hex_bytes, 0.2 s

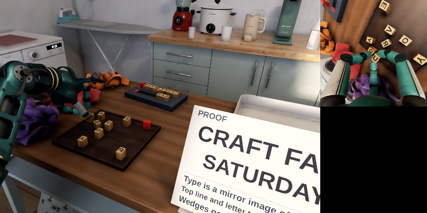R -224 339 607, 21 85 49, -36 53 -77, 20, tips 0 -15 150, 18 10 152, -17 10 152. Base. Camera 406, 1 47 88, 100 -2 0

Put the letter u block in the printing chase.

86A77A7657A279EA6CF70800800800800800800800800800800800800
